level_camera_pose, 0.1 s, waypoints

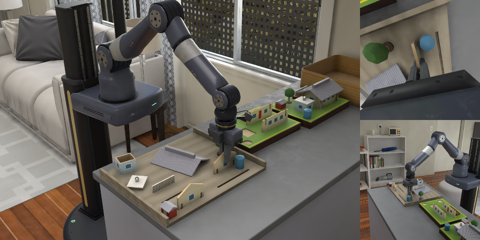R 125 768 1247, -1 100 0, 66 0 -76, 5. Base. Camera 822, -2 44 90, 100 3 0
R531692562499600500566500424005 B500500500

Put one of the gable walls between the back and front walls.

R531684562500600500566500424000
